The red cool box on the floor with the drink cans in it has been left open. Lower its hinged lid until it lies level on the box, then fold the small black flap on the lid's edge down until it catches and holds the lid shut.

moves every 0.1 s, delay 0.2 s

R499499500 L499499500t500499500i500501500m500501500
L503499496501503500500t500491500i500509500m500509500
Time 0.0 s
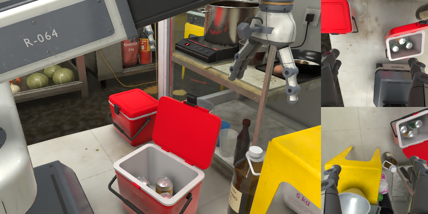C527 R553555383500600500448500586126t500425646i512574647m488574647e530499375 L483563509500600501552500415126t500575645i512426647m488426647e464507492

L509500491502507500500t500488500i500512500m500512500
R500498499 L517502485503511499500t500489500i500511500m500511500
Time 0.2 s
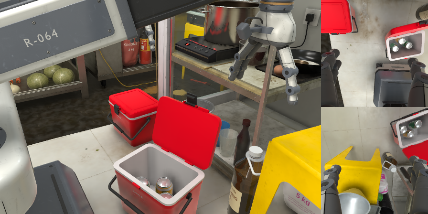C527 R553555383500600500448500586126t500425646i512574647m488574647e530500375 L483563509500600501552500415126t500574646i512427647m488427647e464508492

L522503482504515499500t500492500i500504500m500504500
L525504479504517499500t500495500i500504500m500504500
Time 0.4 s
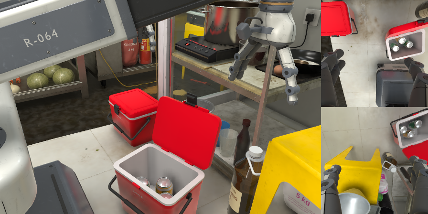C527 R553555383500600500448500586126t500425646i512574647m488574647e530500375 L486564506501600503545502411109t500564646i512437647m488437647e467508489

L526504477504518500500t500503500
L527505476505518500500t500494502i500510501m500510501
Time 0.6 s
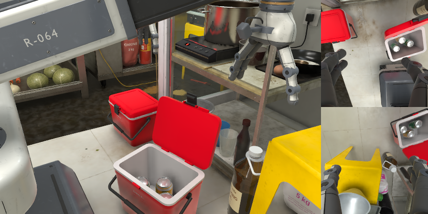C527 R553555383500600500448500586126t500425646i512574647m488574647e530499375 L491564502501600506534505406104t500560646i512439647m488439647e471509484

L527505476505519499500t500499500i500502500m500502500
L527506477505519499500t500491501i500506501m500506501
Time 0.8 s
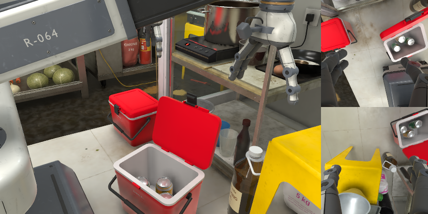C527 R553555383500600500448500586126t500425646i512574647m488574647e530499375 L495565498502600508524507403104t500562646i512441647m488441647e473509481

L526506477505518499500t500501498i500497499m500497499
R499499500 L526507477505518499500t500496500i500504500m500504500
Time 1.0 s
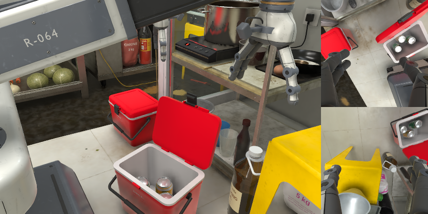C527 R553555383500600500448500586126t500425646i512574647m488574647e530499375 L501567494503599511511511401096t500558647i512445647m488445647e477511476

L527507477504518499500t500503499i500497499m500497499
L527508477504518499500
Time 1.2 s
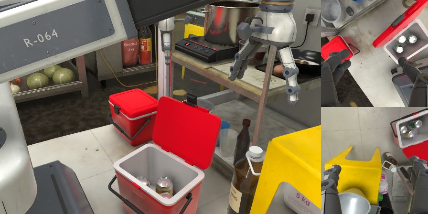C527 R553555383500600500448500586126t500425646i512574647m488574647e530499375 L507568489505599514499514401095t500556646i512445647m488445647e481512470

L526509477504518499500
L526510477505519499500
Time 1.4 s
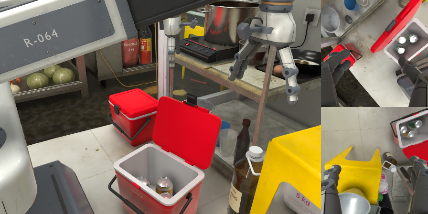C527 R553555383500600500448500586126t500425646i512574647m488574647e530500375 L514571484508598517483518403096t500557646i512444647m488444647e487515463

L526510478505519499500
L526510478505518499500
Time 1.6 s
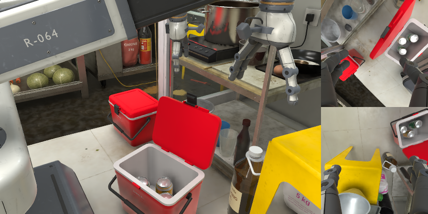C527 R553555383500600500448500586126t500425646i512574647m488574647e530500375 L519573479511598519470521407098t500558646i512443647m488443647e490517458

L526511477504518499500
L526511477504518499500
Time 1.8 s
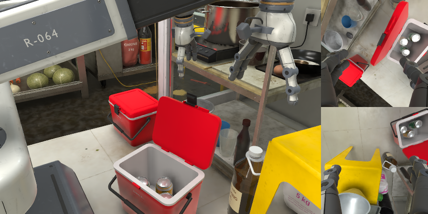C527 R553555383500600500448500586126t500425646i512574647m488574647e530500375 L524575476513597520461524411098t500558646i512443647m488443647e492518456

L524511479504517499500
L520509482504515499500
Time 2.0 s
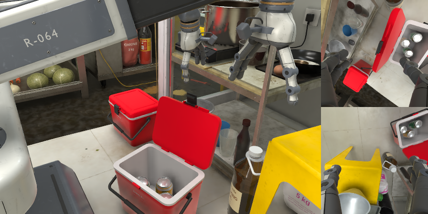C527 R553555383500600500448500586126t500425646i512574647m488574647e530499375 L531578470516596522448527419099t500558646i512443647m488443647e497522450

L515507487503511499500
L509503492502507499500
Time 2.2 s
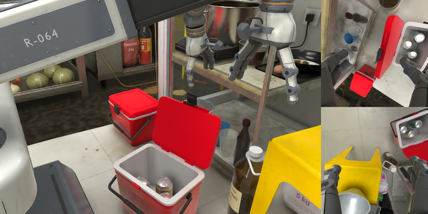C527 R553555383500600500448500586126t500425646i512574647m488574647e530499375 L535580466519596523440530426099t500558646i512443647m488443647e499524446

L504500497
hold
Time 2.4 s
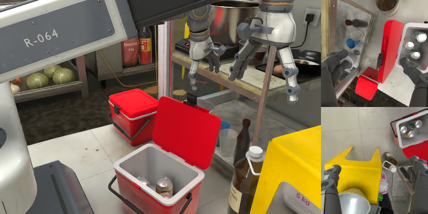C527 R553555383500600500448500586126t500425646i512574647m488574647e530499375 L538581464521595523436531430099t500558646i512443647m488443647e501525444

hold
hold
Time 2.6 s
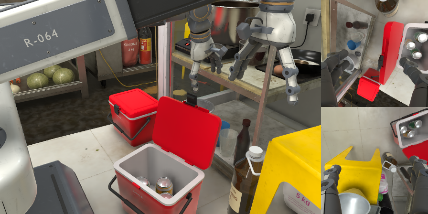C527 R553555383500600500448500586126t500425646i512574647m488574647e530499375 L538581464521595523435531430099t500558646i512443647m488443647e501525444

hold
hold
L499497500
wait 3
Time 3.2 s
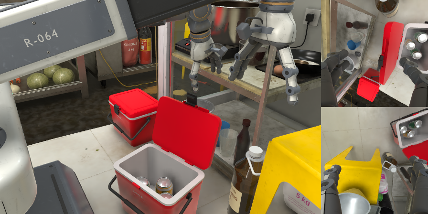C527 R553555383500600500448500586126t500425646i512574647m488574647e530499375 L538581464521595523435531430099t500558646i512443647m488443647e501525444

hold
R499503500e500505500 L499503500e501504501
R499511500e500513500 L499511500e501512500
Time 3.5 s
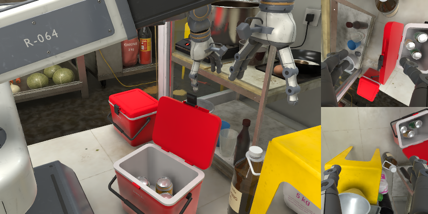C527 R553555383500600500448500586126t500425646i512574647m488574647e530500375 L538581464521595523435531430099t500558646i512443647m488443647e501525444

R499520500e500521500 L499520500e501521500
R500523500e500524500 L500523500e501523500
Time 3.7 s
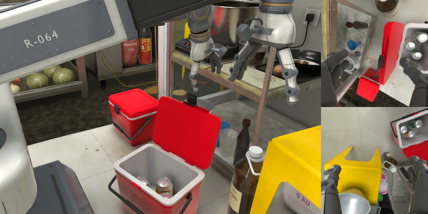C527 R553557383500600500448500586126t500425646i512574647m488574647e530500375 L538582464521595523435531430099t500558646i512443647m488443647e501525444

R500522500e500523500 L500522500e501523500
R500520500e500522500 L499520500e501521500
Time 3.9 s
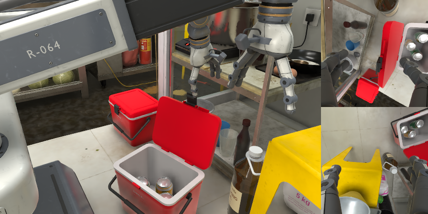C527 R553561383500600500448500586126t500425646i512574647m488574647e530504375 L538587464521595523435531430099t500558646i512443647m488443647e500530444

R499520500e500522500 L499520499e500522500
R499520499e500522500 L499520500e500522500
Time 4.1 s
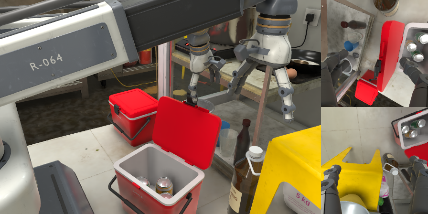C527 R553566383500600500448500586126t500425646i512574647m488574647e530509375 L538592464521595523435531430099t500558646i512443647m488443647e501535444

R499520499e500522499 L500520500e501521500
R500518500e500520500 L500518500e501519501
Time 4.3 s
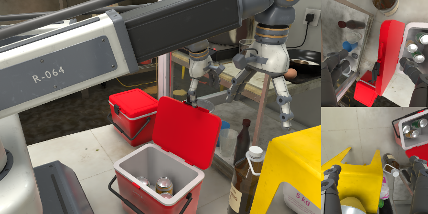C527 R553572383500600500448500586126t500425646i512574647m488574647e530516375 L538597464521595523435531430099t500558646i512443647m488443647e500541444

R500513500e500516500 L500513500e501516500
R499506500
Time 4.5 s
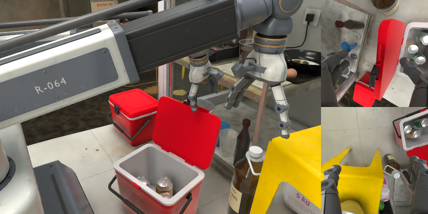C527 R553576383500600500448500586126t500425646i512574647m488574647e530520375 L538602464521595523435531430099t500558646i512443647m488443647e501545444

L499499500
hold
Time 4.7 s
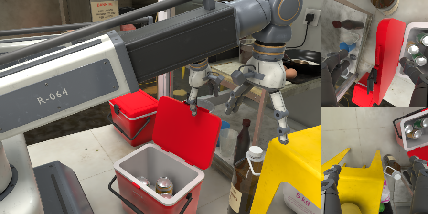C527 R553578383500600500448500586126t500425646i512574647m488574647e530522375 L538603464521595523435531430099t500558646i512443647m488443647e501547444

hold
hold
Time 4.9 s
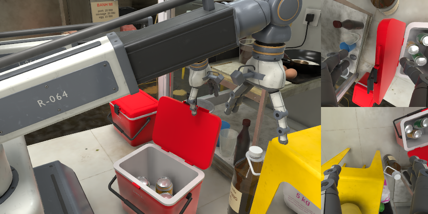C527 R553578383500600500448500586126t500425646i512574647m488574647e530522375 L538603464522595523435531430099t500558646i512443647m488443647e501547444

hold
Rt500508500i500492500m500492500 L499506499t500490500i500509500m500509500
Rt500512500i500488500m500488500 L498514498t500487500i500512500m500512500
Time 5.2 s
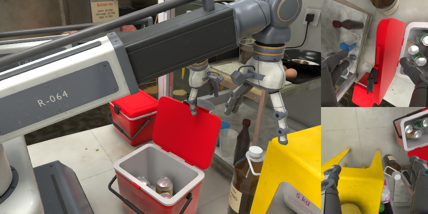C527 R553578383500600500448500586126t500425646i512574647m488574647e530522375 L538603464521595523435531430099t500558646i512443647m488443647e500547444

Rt500511500i500489500m500489500 L496522495i500512500m500512500
Rt500509499i500490499m500490499 L493525493t500496500i500503500m500503500
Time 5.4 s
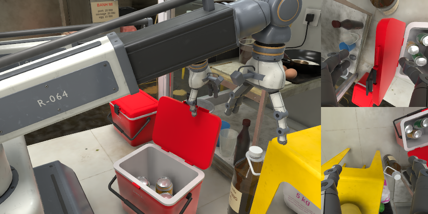C527 R553578383500600500448500586117t500432646i512566647m488566647e530522375 L537606464521595523435531430085t500551646i512449647m488449647e500550444

Rt500507500i500489500m500489500 L489527489t500506500i500503500m500503500
Rt500506500i500489500m500489500 L486524485t500503500
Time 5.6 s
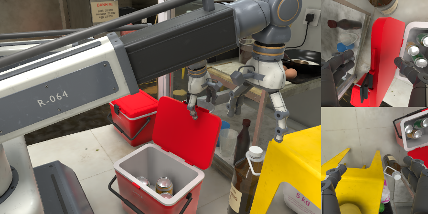C527 R553578383500600500448500586105t500438646i512560647m488560647e530522375 L536611463521595523435531430075t500546646i512454647m488454647e499554443

Rt500506500i500488500m500488500 L481516480t500499499
Rt500507500i500489500m500489500 L478506477501500499500t500495499
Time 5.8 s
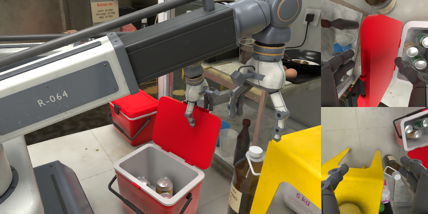C527 R553578383500600500448500586094t500442646i512553647m488553647e530522375 L534617460521595523435531430079t500551646i512455647m488455647e496559440

Rt500507500i500490500m500490500 L475497474502500498500t500492500i500507500m500507500
Rt500508500i500495500m500495500 L474493472t500485499i500513499m500513499
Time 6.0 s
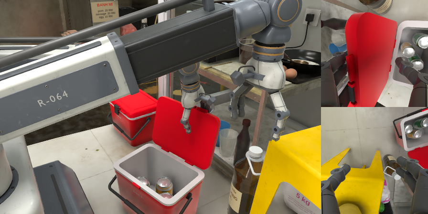C527 R553578383500600500448500586084t500446646i512547647m488547647e530522375 L530619455522595523436532431076t500548645i512455646m488455646e492560436

Rt500508500i500496500m500496500 L473492471502500499500t500483499i500515499m500515499
Rt500509500 L472495471502500499500t500503500i500496500m500496500
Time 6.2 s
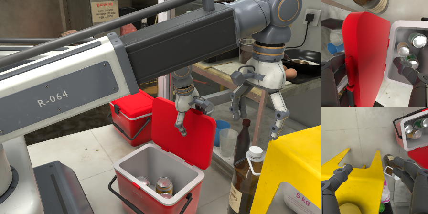C527 R553578383500600500448500586075t500450646i512542647m488542647e530522375 L524618450523594525436534431065t500542645i512460646m488460646e486560431

Rt500503500i500494500m500494500 L472502471502500498500
R499499501t500500499i500499500m500499500 L474510473502500497500
